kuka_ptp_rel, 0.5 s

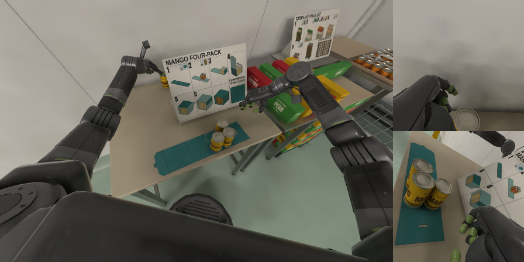R joints 66 30 -53 66 95 -84 -64, 547 -141 93, -1 4 -100, -4 100 5, 17, tips 17 25 106, 17 70 108, 6 44 75, -10 40 66, -21 39 60. L joints 60 29 -26 48 36 -43 62, 757 380 117, 52 -48 -71, -67 -74 0, 56, tips 15 2 125, 15 -95 126, 6 -43 75, -10 -40 66, -22 -39 60. Torso joints 297. Base. Head 12 54. Camera 84 15 555, 55 12 -83, 20 -98 -1

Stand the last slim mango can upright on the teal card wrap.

R: PTP_REL {A1 0.01, A2 -0.03, A3 0.00, A4 -0.06, A5 0.00, A6 -0.01, A7 -0.03}
R: GRIP(17.3)
L: PTP_REL {A1 0.15, A2 -3.36, A3 -0.33, A4 -6.89, A5 -0.47, A6 5.60, A7 -1.85}
L: GRIP(50.8)
L: SET_thumb({thumb_x -0.1, thumb_y -2.7, thumb_z 0.0})
L: SET_index({index_x 0.0, index_y 3.6, index_z 0.0})
